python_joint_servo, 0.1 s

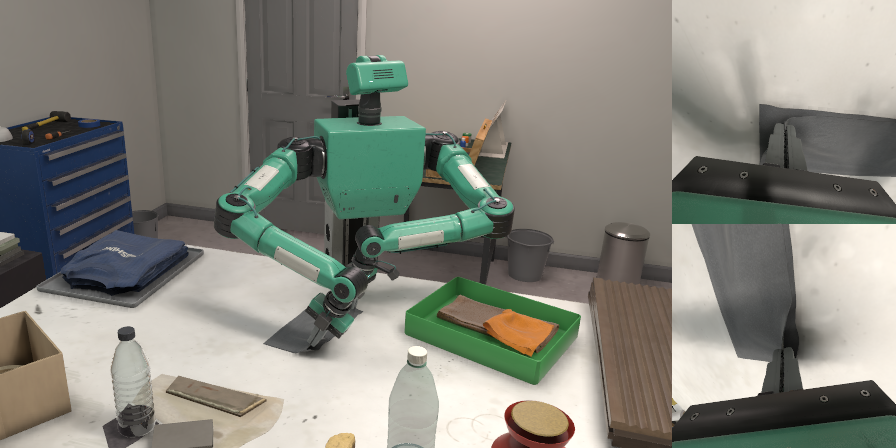R joints 81 37 -99 82 -96 103 -92, 592 -302 837, -33 -34 -88, 58 66 -48, 2. L joints 77 3 -97 96 -96 74 -46, 427 -152 839, -15 -17 -97, 67 -75 3, 3. Torso joints 622. Base. Camera 1968 -615 1687, -90 24 -35, 25 97 2
right.servo_j([1.407, 0.644, -1.733, 1.432, -1.670, 1.790, -1.597])
right.gripper.move(0.002)
left.servo_j([1.338, 0.056, -1.688, 1.667, -1.674, 1.286, -0.806])
left.gripper.move(0.003)
torso.move(0.622)
base.move(0.000, 0.000, 0.000)

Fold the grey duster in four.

right.servo_j([1.403, 0.641, -1.734, 1.428, -1.673, 1.785, -1.597])
right.gripper.move(0.004)
left.servo_j([1.343, 0.035, -1.717, 1.661, -1.710, 1.299, -0.753])
left.gripper.move(0.002)
